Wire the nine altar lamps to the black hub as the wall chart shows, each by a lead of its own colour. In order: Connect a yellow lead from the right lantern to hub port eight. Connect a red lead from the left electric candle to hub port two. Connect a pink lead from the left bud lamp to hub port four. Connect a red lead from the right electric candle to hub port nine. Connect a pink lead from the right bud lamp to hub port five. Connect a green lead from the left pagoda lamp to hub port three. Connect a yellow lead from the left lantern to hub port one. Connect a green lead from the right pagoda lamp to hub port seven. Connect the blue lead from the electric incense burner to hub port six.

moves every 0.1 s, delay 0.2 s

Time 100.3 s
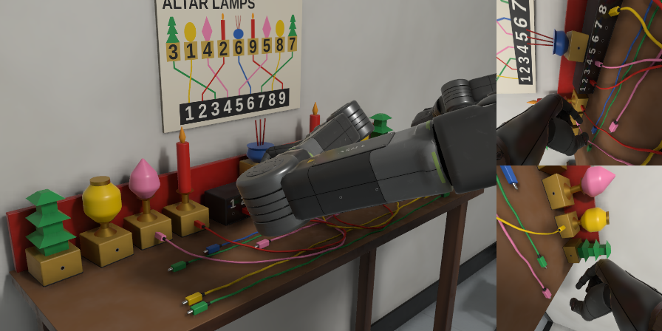C518 R629597594546577544431500572008t515530624i515564625m506543574r490541566l478539560e694533530 L507596486449577461561500421008t515470624i515436625m506457574r490459565l478460559e509567416

R503521502 L498521497
R502510500
L500503498
hold
R499498498500500500500
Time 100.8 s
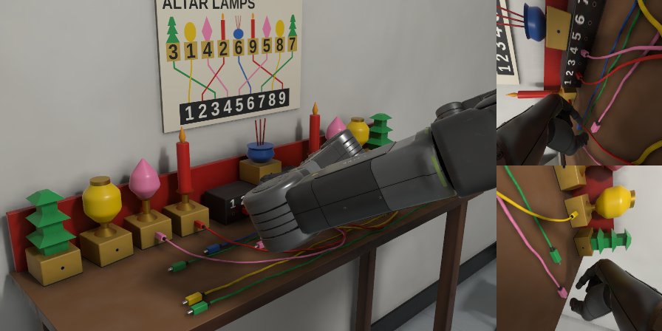C518 R632608596549576542435500576008t515530624i515564625m506543574r490541566l478539560e691535532 L506608485452577457566500425008t515470624i515436625m506457574r490459565l478460559e510571416

hold
R499498499
hold
hold
L504499503
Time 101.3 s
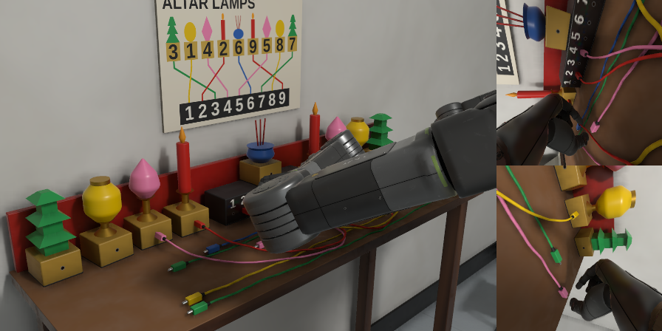C518 R631608596549577542435500576008t515530624i515564625m506543574r490541566l478539560e691535532 L506608484452577458566500425008t515470624i515436625m506457574r490459565l478460559e510571415

L508499506
L511500509501499500500
L511501509
L511503509
L509505508
L504507503
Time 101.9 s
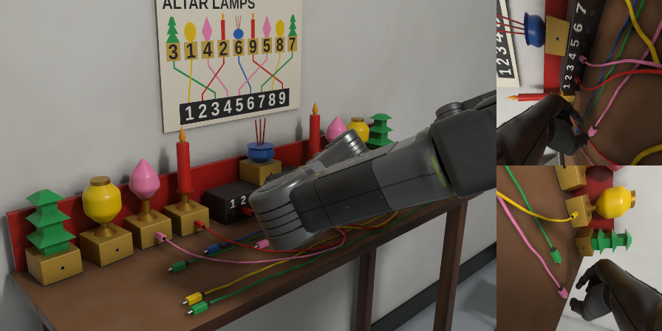C518 R631608596549577542435500576008t515530624i515564625m506543574r490541566l478539560e691535532 L510608488452577458567500425008t515470624i515436625m506457574r490459565l478460559e513572420

L499509498
L495510493
R500500498 L492509492
R500507498 L491508491500500500500
R500515498 L491507491
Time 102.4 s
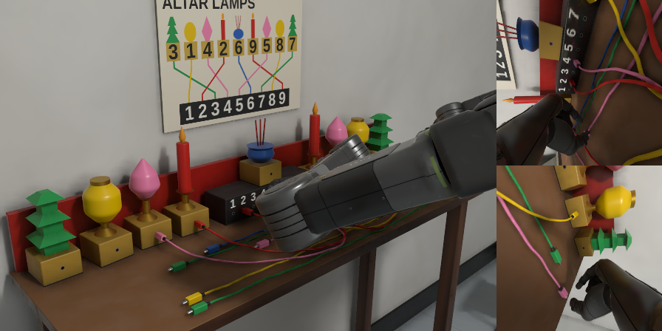C518 R631608596549577542435500576008t515530624i515564625m506543574r490541566l478539560e691535532 L510612489452577458567500425008t515470624i515436625m506457574r490459565l478460559e514574419

R500518499e493503503 L491505490
R501516499e493501503 L491502491
R501509499500499500500e495500502 L494500493
Re499502500
hold
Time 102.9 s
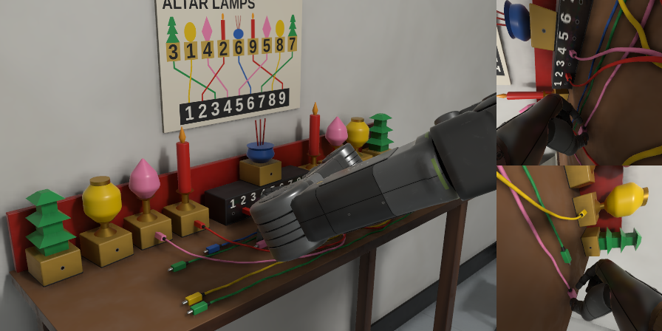C518 R632615596549577542435500576008t515530624i515564625m506543574r490541566l478539560e688536533 L506615485452577457567500425008t515470624i515436625m506457574r490459565l478460559e512575415

hold
R500499499
hold
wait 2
R499499499
hold
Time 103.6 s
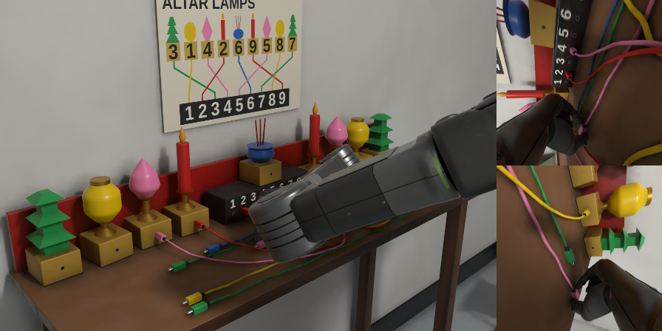C518 R632615596548577542434500575009t515530624i515564625m506543574r490541566l478539560e688537533 L506615485452577457567500425008t515470624i515436625m506457574r490459565l478460559e512574415

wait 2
Rt501502500i500498500 Lt500498500i500502500
Rt500505500i500496500 Lt500496500i500504500
Ri500495500
Rt501505500i501495500 L499500499t500496500i500505500
Rt501504500i501494500 Lt500496500i500505500
R501499499t500504500i501494500 Li501505500
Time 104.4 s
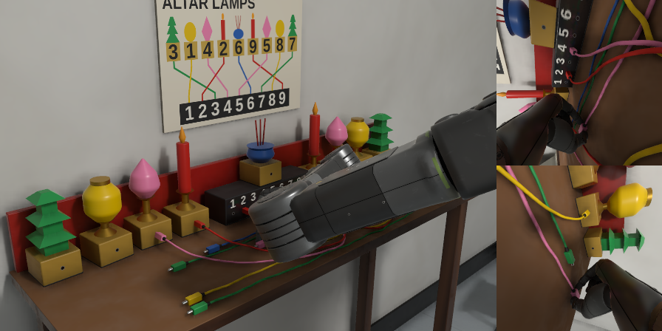C518 R631615596548577543434500575003t515534624i515561626m506543574r490541566l478539560e688537533 L506615485452577458567500425003t515466624i515440626m506457574r490459565l478460559e512574415

Rt500501500i500497499 L500500498i501504499
Rt501507497i502491496m500500499r500500499l501500499 Lt501491497i502510496m500500498r500500498l501500499
Rt502514495i503485494m500500497r500500497l501500497 Lt502484494i503517493m500500497r500500497l501500497
Rt502519493i503481493 Lt502482493i503517493m500500497
Ri503482493m500500497r500500497l501500497 Lt502482493i503518493m500500497r500500497
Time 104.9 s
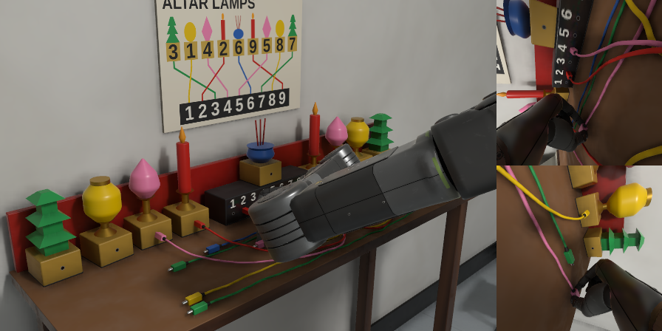C518 R631615596548577543434500575000t515536624i516558625m506544573r490541565l479539559e688537533 L506615485452577458567501425000t515464624i516442625m506457572r490459564l479460558e512574415

R500496499t502521491i504478490m500500497r500500497l501501497 L505500502t502479491i504522490m500500497r500500497l500500498
R501491498t502522491m500500497 L512499510t503478491i504523490m500500497l500500498
R501482498t502520492i503480491m500500497r500500497l500500498 L521495518502500498500m500500497r500500497l500499498
R502473497t502513496i501487495m500500497r500500497l500500498 L527488523504500495500m500500497l500499498e512498523
R502469496t503510497i501490497m500500497l500500498 L527478520510500490500t503481493i503520491m500500497r500499497l500499498e505496514
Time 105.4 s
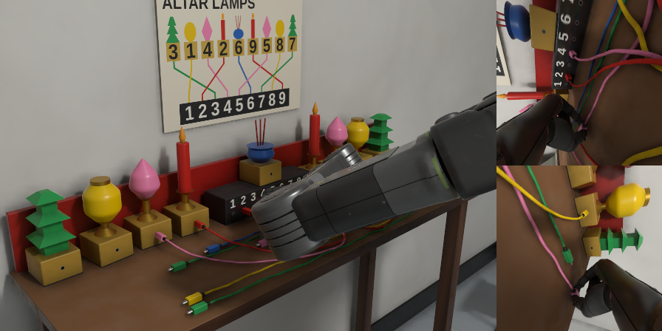C518 R632613595548577542434500575000t514537624i516557625m507544568r490541561l479540554e689536532 L509615488452577458567500425000t515463624i517443625m506456568r490460560l479460554e514575419

R503471495m500500497r500501497l500501498 L521469512516500483500t502488496i501513495m500500497l500499498
R505471492m500500497 L516463501516500483500t502491497i500511496m500500497r500499498l500499498
R508469488i502489496l500501499 L515461492508500490500t503489497i500512496m500499498r500499499
R512466485 L518460488501501499500t503490497i501510497r500499499e494482507
R514466485m500501498r500501499l500501499 L520459487498501503500t503487496i502513496m500499499r500499499e483451515
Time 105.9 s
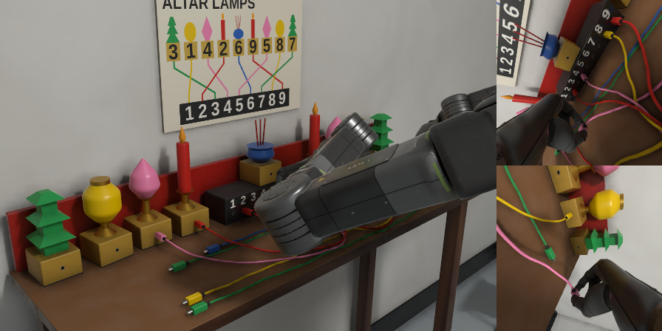C518 R634599593548577543434500575000t515536624i516558626m507544564r490541557l479541552e696533529 L520602493470592473567500425000t515465624i516443625m506456564r490458557l478458551e514573420

R515465483500499500500 L522460484496501505500t502484495i502515494e476418519
R516466479t502512496i502488496m500501499 L521462479494501506500t502482494i503518493e481402520
R517465477500499499500t502511496i502489496r499501499 L521465476492500507500t502480492i504520491e496405520
R521460472500498499500t502514495i502487495 L527460473491501509500t502478491i504522490e511404522
R525453465500496499500t502516494i502484494 L535452468489503512500t502477490i502523489e527397524
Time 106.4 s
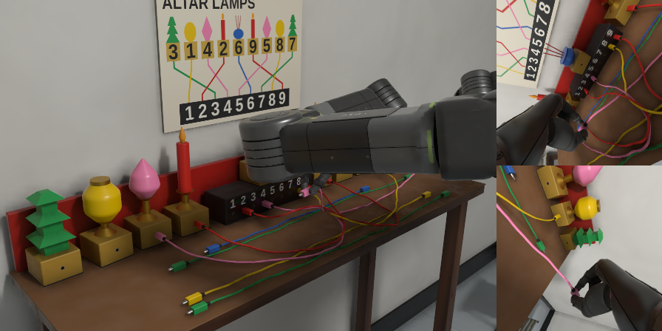C518 R641583585548577543433500574000t515536624i516558626m507545563r490542556l478541551e708532521 L530584485461587468565501424000t516464624i518443626m506455563r490458556l478458551e507540427

R512460464499489498500t502518494i503482493 L532458476491511511500t504478491i499523489e529415515
R487476468499480496500t502520493i503480492 L520475494494520507500e519449504
R463493474499471494500t503522491i504478490 L507493512497528502500e501480492
R451499478500468493500t503523491i505476490 L498500521499532500500t505484495i503516494r499499500e492491485
R450501481500467493500t503521492i504478491 L495501523500533499500t504482493i503518492e487497480
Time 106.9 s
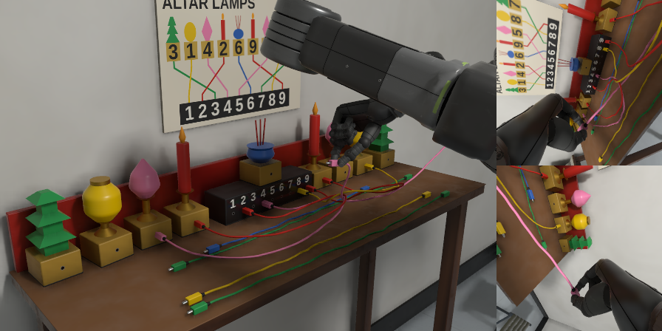C518 R641569570539575553417503556000t515537624i516558625m507545563r489543556l478542551e717535513 L541569479442576471545501411000t515464624i516443625m506455563r490458556l478458551e515508432

R451501482499468494500t503523491i505476490 L496500523500533500500t504479492i504520491
R452501483499467494500t503523490 L496500524500533500500t503477490i504523490
R452501484499467494500 L494501524500533500500
R451501487500467494500 L491502526500534499500
R449502489499467495500e473486519 L489502527501534499500t502478491i504523489e483508469
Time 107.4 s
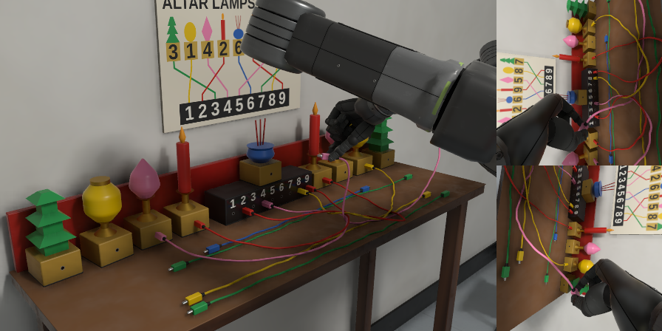C518 R616570563514572568401514506000t515537624i516558626m507545563r489543556l478542551e710531520 L539570492435576503494499400000t517463624i517443626m506455563r489457556l478458551e507509421

R448502494499467495500 L486502530501533499500
R447502500499467495500 L483503533501534499500
R449514510500471495500 L478514536500531499500
R452530521500475496500 L472529539501526499500
R459545527500481496500 L471544537501519500500e500521513
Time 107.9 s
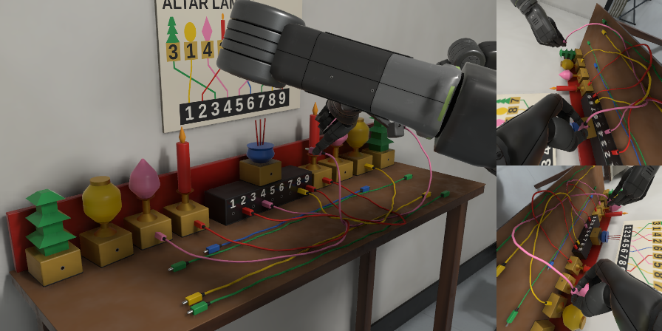C518 R591572562485573567413522456000t515537624i516558626m507545563r489543556l478542551e693525530 L533573508447577535444499417000t517463624i516443625m506455563r489457556l478458551e501512410

R468550527500487498500 L474550531501513500500e503525520
R476549521500492499500 L480548523501508500500e504523519
R482542516501495500500 L484542517501505500500
R486533512501497500500 L488533512501504500500
R490525510501498500500 L490526509t501481493i504520492
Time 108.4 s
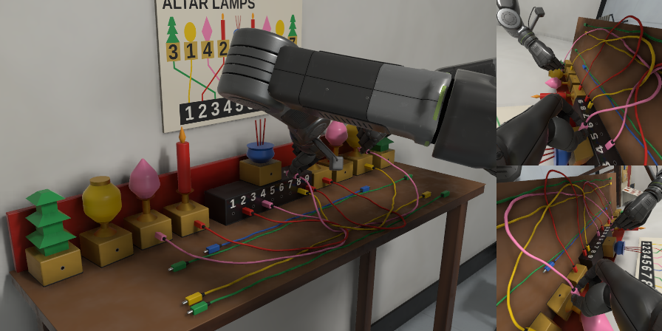C518 R575594573475574562425525439000t515537624i516558626m507545563r489543556l478542551e675531537 L523594523455577546428499431000t517463624i516443625m506455563r489457556l478458551e502522418

R494516507t502519493i504479491 L493516506t501479491i504522490
R497507503500499500500t501511496i502486495 Lt500486495i502516494
Rt501509497i502488496 Lt502491497i497511495
Li499511496
L500499498t505490497
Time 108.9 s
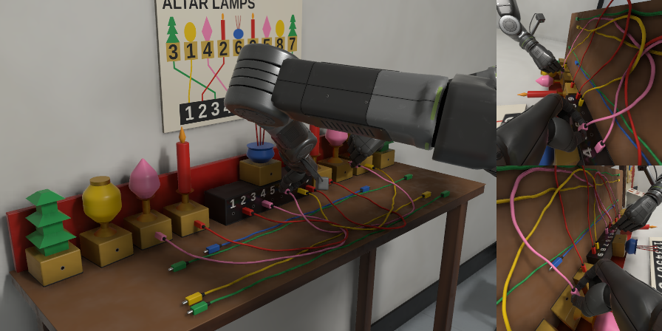C518 R572602577473574561427526437000t515536624i516558626m507545563r489543556l478542551e670535538 L520601526456577547426500432000t513464624i517443625m506455563r489457556l478458551e503526422

Rt501511497 Li501510497
hold
hold
hold
hold
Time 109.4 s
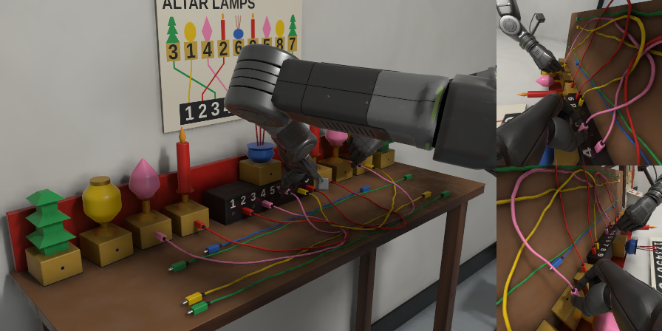C518 R572602577473574561427526437001t515536624i516558626m507545563r489543556l478542551e670535538 L520602526456577547427500432001t516464624i516442626m506455563r489457556l478458551e503526422

hold
R501498498 Lt501490497i502511496
hold
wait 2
R500504500500500499500 L501506499498504498500
R501510501 L501513499496507496500
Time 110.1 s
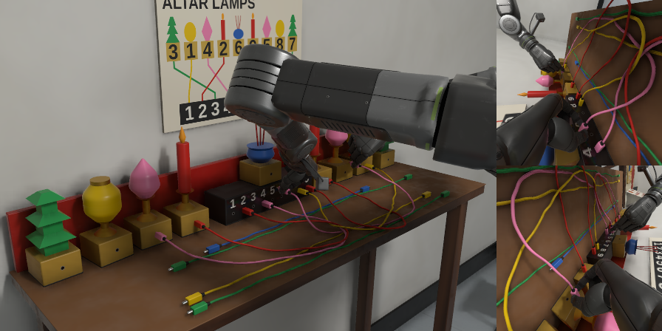C518 R572602577473574561427526437001t515536624i516558626m507545563r489543556l478542551e670535538 L520601526456577547427500432001t516465624i516443625m506455563r489457556l478458551e503526422

R502515502499499499500e493505501 L496515502497506496500e535460540
R502516504499499499500 L493514504498504497500e528482531
R500514506 L493513504498503498500e515501518
R496510505 L494510503e506508509
R496504504 L495506502
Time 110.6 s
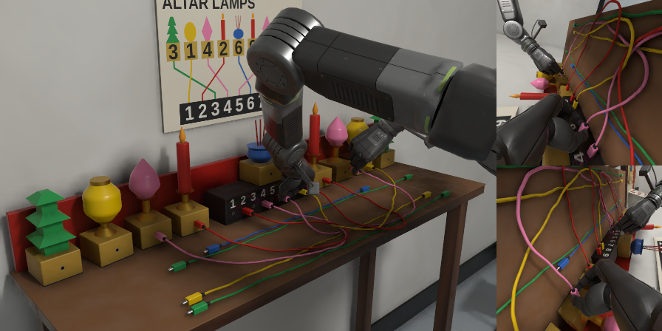C518 R573608578474575560428526436001t515536624i516558626m507545563r489543556l478542551e667537538 L519608527464581547421501438001t516465624i516443625m506455563r489457556l478458551e514516434

hold
R500499500 Lt500489497
hold
hold
hold
